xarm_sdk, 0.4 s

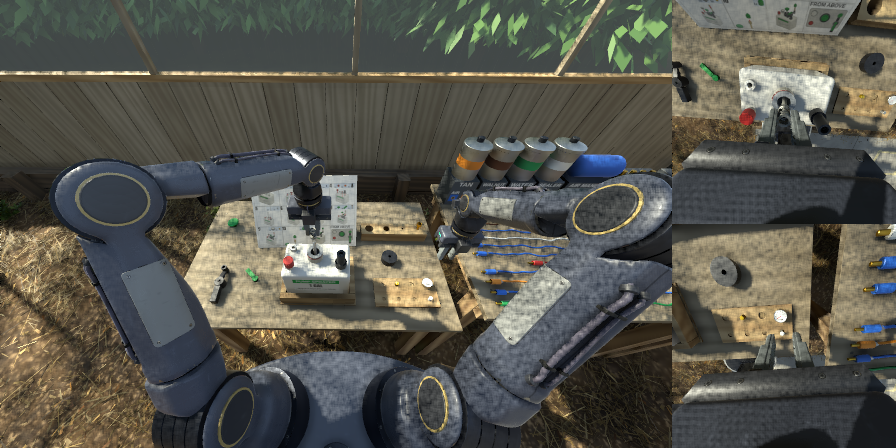R 444 -350 196, 0 0 -100, 1 -100 0, 24. L 470 68 287, 1 0 -100, -1 -100 0, 18. Base. Head 0 49. Camera 51 -1 798, 66 0 -75, 0 -100 0
right.set_servo_cartesian([444.2, -350.2, 195.8, -179.9, 0.2, 0.4])
right.set_gripper_position(188)
left.set_servo_cartesian([469.6, 67.5, 287.3, -179.9, -0.3, -0.8])
left.set_gripper_position(137)
base.move(0.0, 0.0, 0.0)
head.move(0.0, 48.8)

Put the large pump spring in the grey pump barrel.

right.set_servo_cartesian([444.2, -350.2, 195.8, -179.9, 0.2, 0.3])
left.set_servo_cartesian([460.2, 66.1, 280.7, -179.9, -0.7, -0.8])
left.set_gripper_position(99)
base.move(0.0, -0.1, 0.0)
